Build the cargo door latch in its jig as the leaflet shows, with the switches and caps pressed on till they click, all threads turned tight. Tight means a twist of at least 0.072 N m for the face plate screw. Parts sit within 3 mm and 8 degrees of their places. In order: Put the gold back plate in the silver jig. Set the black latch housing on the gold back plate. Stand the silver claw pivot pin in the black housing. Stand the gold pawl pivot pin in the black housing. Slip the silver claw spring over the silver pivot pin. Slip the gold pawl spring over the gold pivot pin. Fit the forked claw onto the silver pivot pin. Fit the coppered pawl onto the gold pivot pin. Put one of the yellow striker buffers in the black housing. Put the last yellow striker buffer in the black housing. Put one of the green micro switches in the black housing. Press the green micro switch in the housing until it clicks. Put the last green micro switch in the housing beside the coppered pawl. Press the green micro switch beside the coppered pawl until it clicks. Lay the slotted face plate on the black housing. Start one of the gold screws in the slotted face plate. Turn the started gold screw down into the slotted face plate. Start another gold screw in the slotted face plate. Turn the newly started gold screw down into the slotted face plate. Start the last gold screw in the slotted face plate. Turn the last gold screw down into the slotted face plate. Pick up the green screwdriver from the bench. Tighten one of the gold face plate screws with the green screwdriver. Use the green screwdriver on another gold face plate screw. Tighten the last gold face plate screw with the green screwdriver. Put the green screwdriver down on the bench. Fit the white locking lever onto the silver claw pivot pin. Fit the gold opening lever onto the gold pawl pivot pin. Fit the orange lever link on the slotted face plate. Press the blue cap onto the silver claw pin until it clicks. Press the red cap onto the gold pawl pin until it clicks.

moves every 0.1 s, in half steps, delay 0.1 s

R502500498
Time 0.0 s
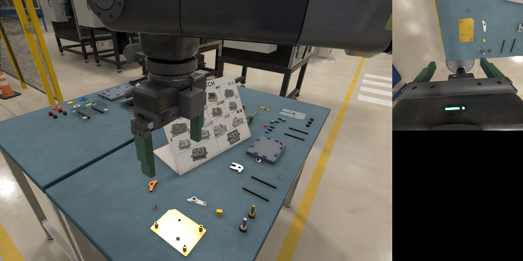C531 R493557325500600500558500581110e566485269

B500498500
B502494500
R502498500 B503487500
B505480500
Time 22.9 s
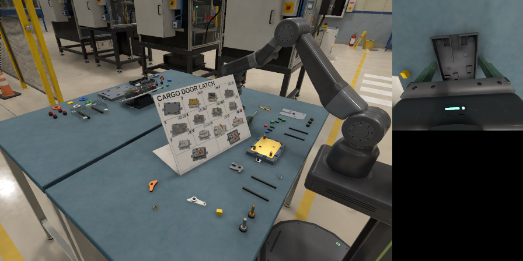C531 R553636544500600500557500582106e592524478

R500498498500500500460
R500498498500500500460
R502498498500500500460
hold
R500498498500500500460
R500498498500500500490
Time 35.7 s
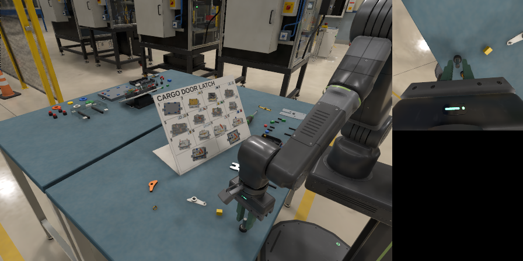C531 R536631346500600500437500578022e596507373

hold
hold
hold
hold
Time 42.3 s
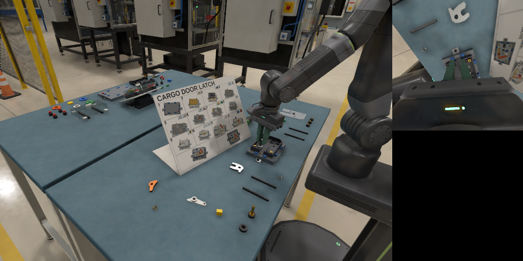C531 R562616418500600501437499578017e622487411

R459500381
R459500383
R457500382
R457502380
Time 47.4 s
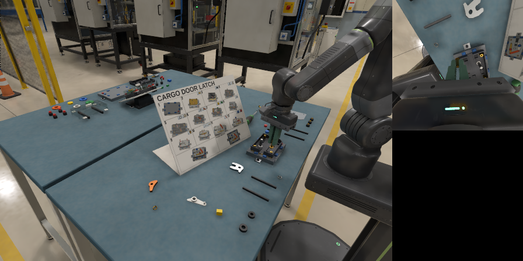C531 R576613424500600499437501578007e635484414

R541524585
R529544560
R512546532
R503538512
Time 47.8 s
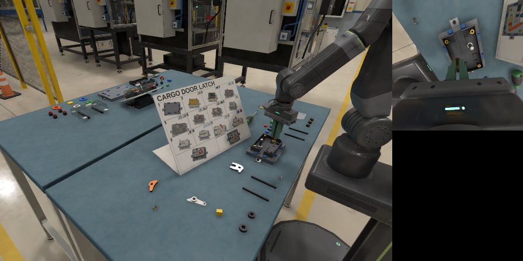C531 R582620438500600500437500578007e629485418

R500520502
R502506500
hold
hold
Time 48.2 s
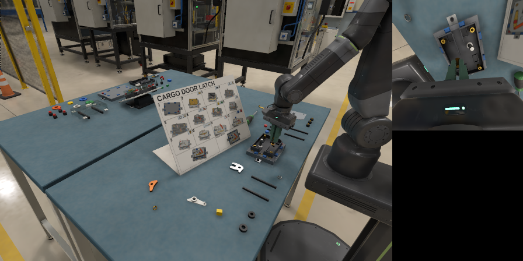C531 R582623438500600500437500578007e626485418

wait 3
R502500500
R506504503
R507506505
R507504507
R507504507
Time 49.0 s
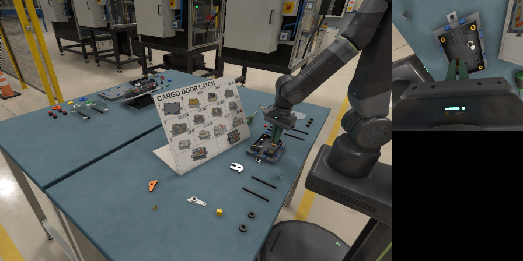C531 R583624439500600500437500578007e625486418

R507504505
R506506505
R504508502
R502510500
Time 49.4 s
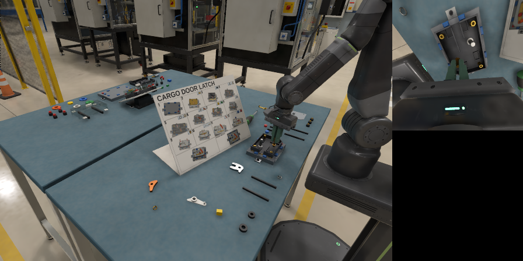C531 R584625440500600500437500578007e624486419

R500510500
R500508500
R500504500
hold
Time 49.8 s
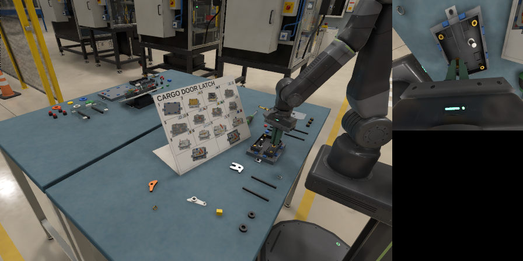C531 R584627440500600500437500578007e622486419

hold
R500500500
hold
hold
hold
R500500500500500500510
R500500500500500500505
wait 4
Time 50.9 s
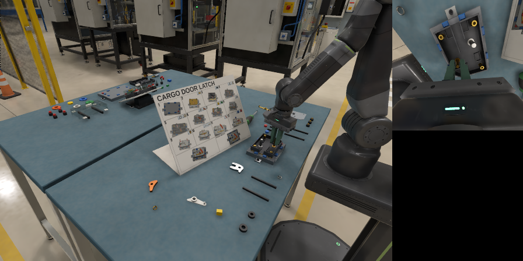C531 R584627440500600500437500578012e622486419

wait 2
R502472500
R501446494500502500504
R491446459500510500500
R475464417500518500509
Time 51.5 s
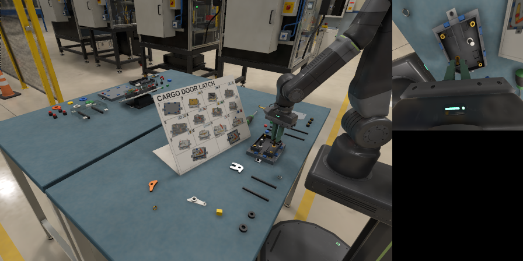C531 R584620438500600500439500579012e633484417

R468482390500526500500
R467496380498528500505
R466502377498528500500
R467510384498528500500
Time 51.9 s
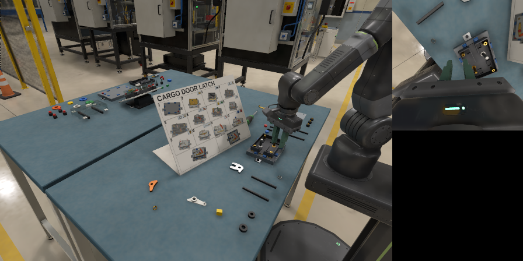C531 R578616417500600501452499588026e634484412

R476538415498522502500
R486564450498512500500
R495562477498506500500
R499546494498502502503
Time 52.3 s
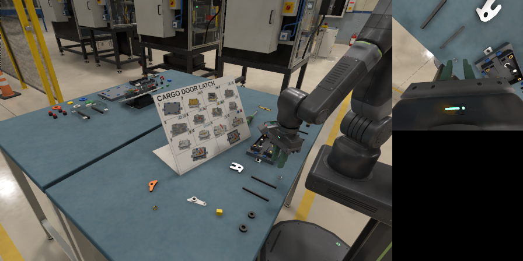C531 R573626398501600501467499594026e619488401

R502524502
hold
hold
hold
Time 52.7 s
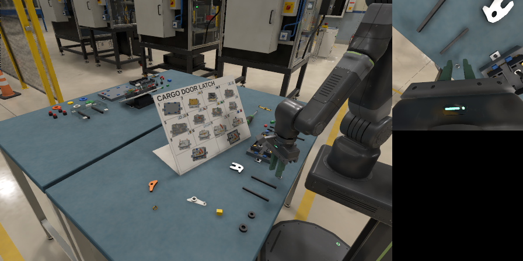C531 R573630398500600500468500595029e616489400

hold
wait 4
R514508504
R526516505
R530522505
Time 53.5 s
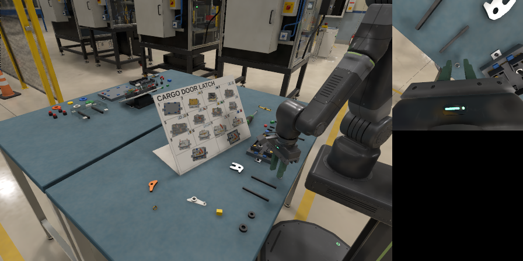C531 R575632398500600500468500595029e615490399

R525524507
R516524504
R506522501
hold
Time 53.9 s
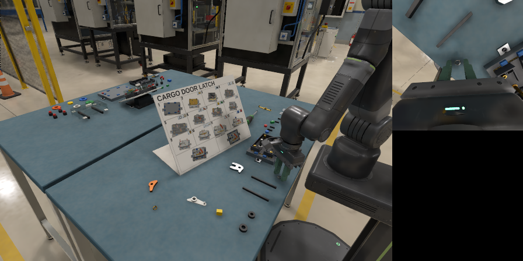C531 R579637399500600500468500595029e611492396

R502502502
hold
R502500502500500500471
hold
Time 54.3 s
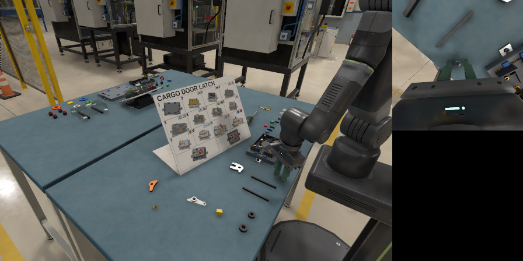C531 R579638399500600500468500595029e610492396

hold
hold
hold
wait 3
R502474500
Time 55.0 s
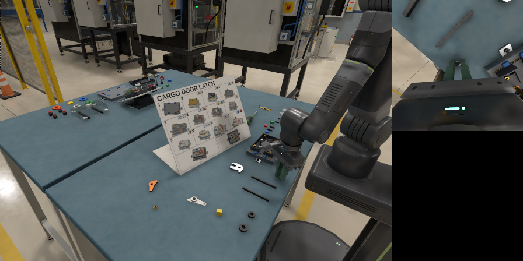C531 R579638399500600500468500595015e610492396

R500444502500502500500
R499422512500508500500
R495418526500520500500
R488440553500546500500
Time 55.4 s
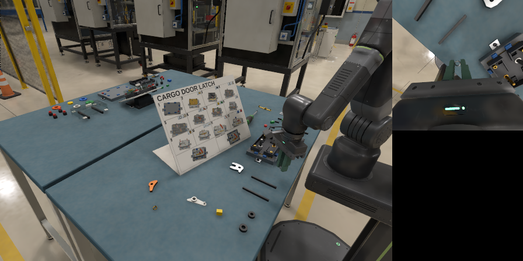C531 R578622401499600500475500597015e627486406

R481468580500570498500
R477488594500580498500
R477496598502582500500
R479498598502582500500
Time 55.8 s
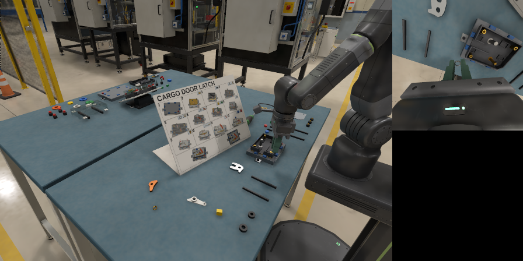C531 R574618420500600499531501595015e628485412

R479498594502580500500
R480500586502574500500
R484502573502562500500
R490510551502542500500
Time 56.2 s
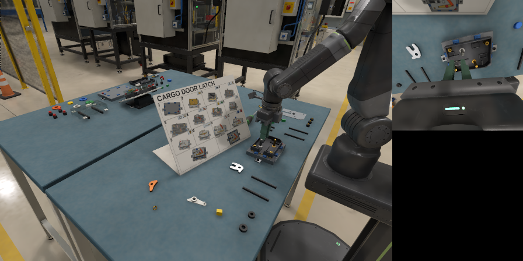C531 R569618438500600499576500565015e623486418

R495518530502524500500
R499512512500512500500
R500504504
hold
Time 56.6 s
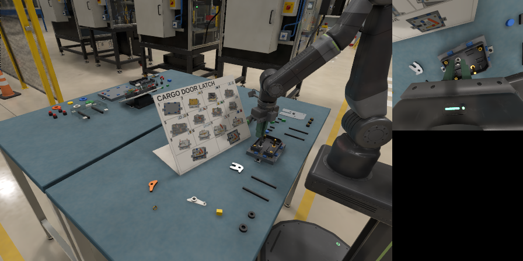C531 R568620442500600500583500556015e619487420

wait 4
R502500498
R505502494
R507504493
R507504493
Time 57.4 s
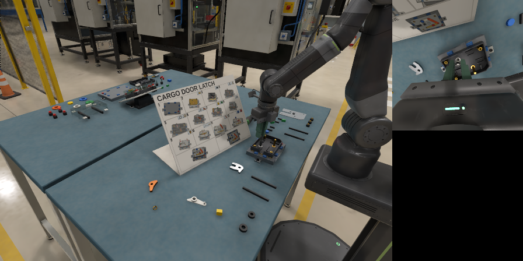C531 R569620442500600500583500556015e619487419

R507504493
R507506493
R505506494
R502508496
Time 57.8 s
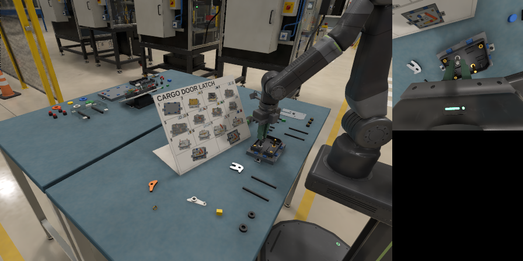C531 R570622440500600500583500556015e618487419

R502510498
R502510500
R502510502
R502510500
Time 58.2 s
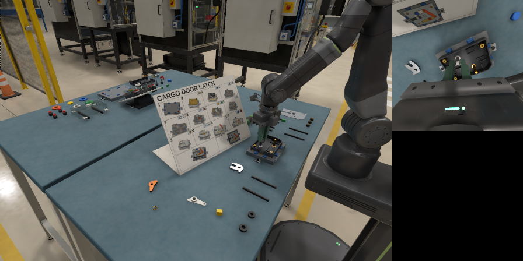C531 R570624440500600500583500556015e616488419

R502510500
R500510500
R500510500
R502510500
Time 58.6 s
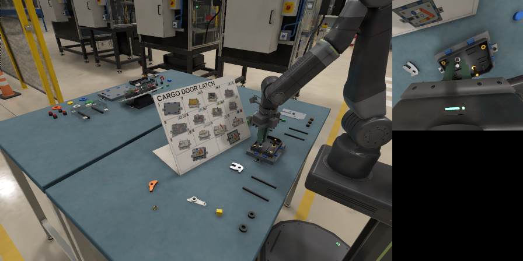C531 R570626440500600500583500556014e613489419

R502510500
R500508500
R500508500
R502510500
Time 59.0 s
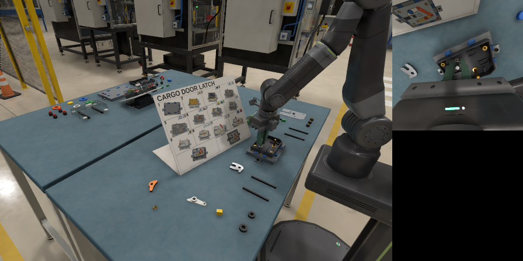C531 R570628440500600500583500556015e612490420

R502510500
R502510500
R502508500
hold
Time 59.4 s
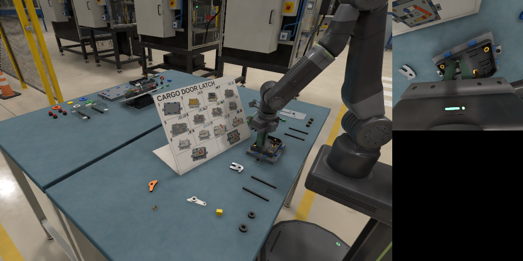C531 R570631440500600500583500556015e609491420

hold
R502500500
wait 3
R500500500500500500510
R500500500500500500504
hold
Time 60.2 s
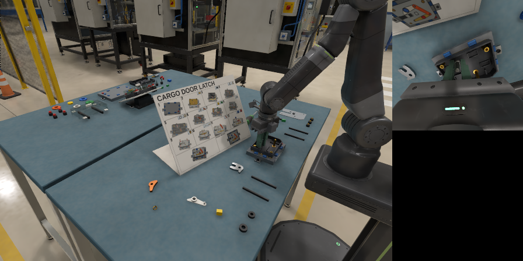C531 R570631440500600500583500556015e609491420

hold
R502498500
hold
hold
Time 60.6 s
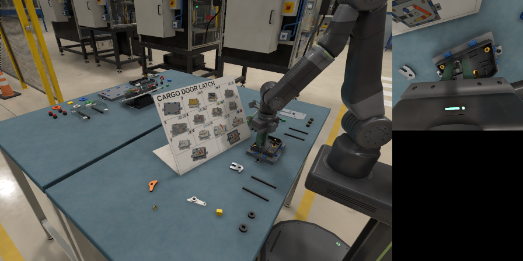C531 R570631440500600500583500556019e609491420

hold
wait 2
R502474500
R498448498
R487434488500498500500
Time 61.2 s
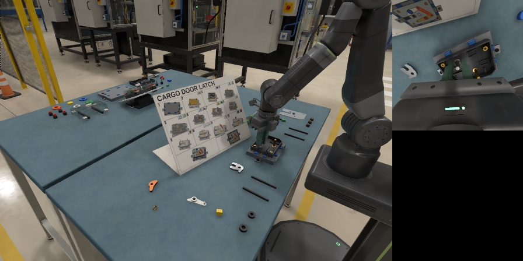C531 R570625440500600500583500556019e615488419

R468436476500496500500
R439460457500490500500
R414488438500486500500
R403500429500486498500
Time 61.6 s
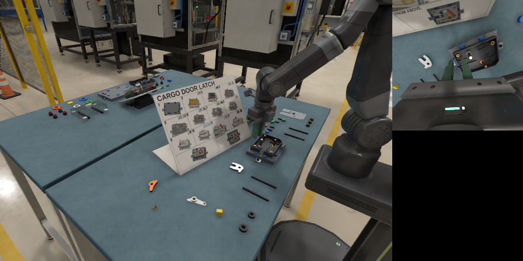C531 R560616432500600500580500560019e620487417

R403500429500486500503
R403500431500486502500
R405500431498486502500
R405500431498486500500
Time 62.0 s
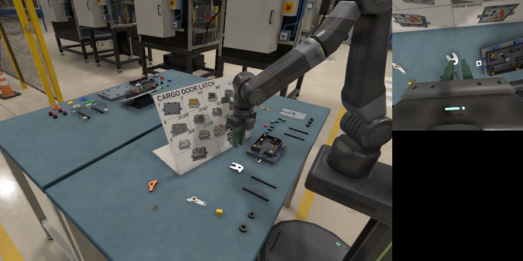C531 R538616417500600501573499568019e606492410

R405500431500486500504
R405500429500486502500
R405500431498486502500
R405498431498486502500
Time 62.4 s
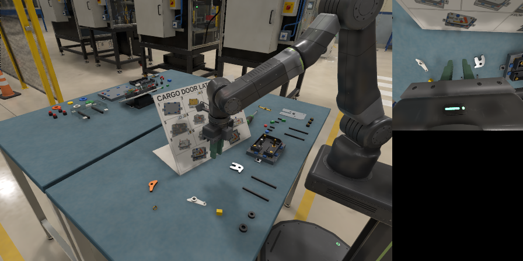C531 R514616399500600500564499577023e589503401

R405498431500486502500
R407498431500486502500
R405500431500486500503
R405500431500486500500
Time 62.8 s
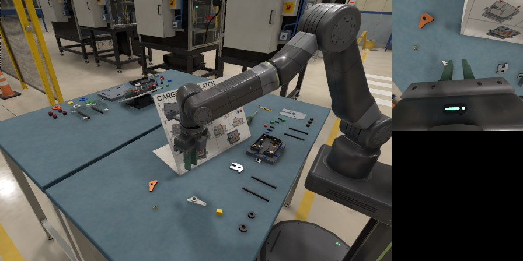C531 R496616385500600501556499583023e579512394

R405500431498486502500
R407502433498486502500
R415510436500486502500
R441538455500490502500
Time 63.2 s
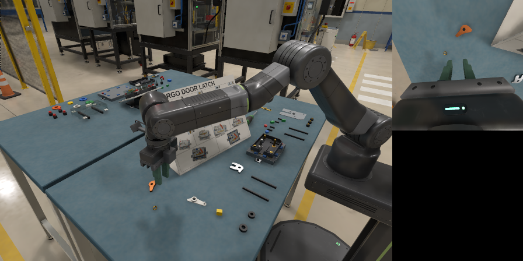C531 R474617370501600500547499588026e564532385

R470560477
R491556493498498502500
R500538498
R502520500
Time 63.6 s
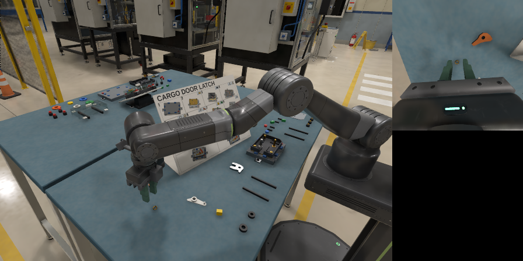C531 R468628365500600500544500590026e557548381

hold
hold
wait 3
R506496501
hold
